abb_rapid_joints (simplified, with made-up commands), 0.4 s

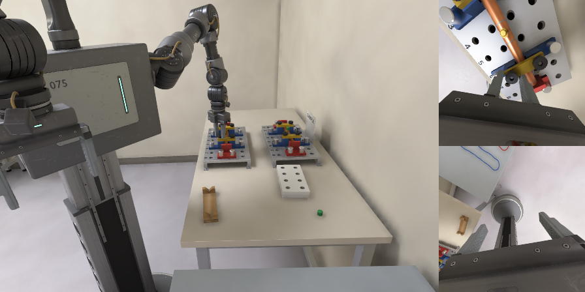R joints 119 27 -81 138 -84 34 -155, 352 -160 389, 0 0 -100, 0 -100 0, 110. L joints 42 126 -127 123 -10 -6 -20, -43 592 113, 0 0 -100, 100 1 0, 34. Torso joints 854. Camera 801 -205 611, -66 61 -43, 70 71 -6
T_ROB_R: MoveAbsJ [119.3,26.7,-81.4,137.6,-84.1,33.7,-155.1], v10, fine, tool0;
T_ROB_R: g_MoveTo 110.0;
T_ROB_L: MoveAbsJ [42.0,126.5,-127.1,122.8,-10.0,-5.9,-19.7], v10, fine, tool0;
T_ROB_L: g_MoveTo 34.3;
Set_torso [854.2];

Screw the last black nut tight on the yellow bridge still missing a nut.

T_ROB_R: MoveAbsJ [119.4,26.7,-81.3,137.6,-84.1,33.8,-155.1], v10, fine, tool0;
T_ROB_L: MoveAbsJ [45.7,128.3,-126.9,122.8,-13.9,-6.1,34.5], v40, fine, tool0;
